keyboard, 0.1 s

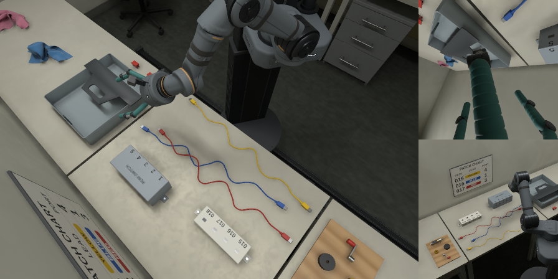R -305 685 537, -79 57 24, 37 74 -55, 128. Base. Camera 899, -2 88 48, 100 2 0

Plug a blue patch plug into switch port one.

> d11 f1 s6 i3 e1 j1
